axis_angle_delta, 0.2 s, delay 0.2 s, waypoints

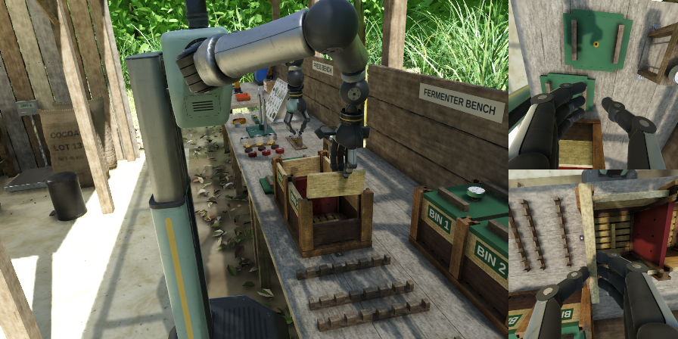R 437 -202 268, -9 6 -99, -9 99 7, 8, tips 0 -14 144, 23 12 147, 0 11 147, -23 12 146. L 405 433 219, 0 1 -100, 99 10 0, 24, tips 0 22 145, 23 -20 147, 0 -20 147, -23 -20 147. Base. Camera 152 -1165 690, 2 93 -38, 99 -6 -8

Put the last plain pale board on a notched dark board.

right position: 0.1 0.1 -2.4; rotation: -0.86 -0.20 0.47 1.2; gripper: 0.0; thumb: 0.0 2.9 -1.6; index: 0.0 -1.8 -0.8; middle: 0.0 -1.8 -0.9; ring: 0.0 -1.7 -0.7
left position: 0.0 0.0 0.0; rotation: -0.74 -0.48 0.47 0.3; gripper: 2.4; thumb: 0.0 0.1 0.0; index: 0.0 -0.1 0.0; middle: 0.0 -0.1 0.0; ring: 0.0 -0.1 0.0
base: -0.1 0.0 0.0
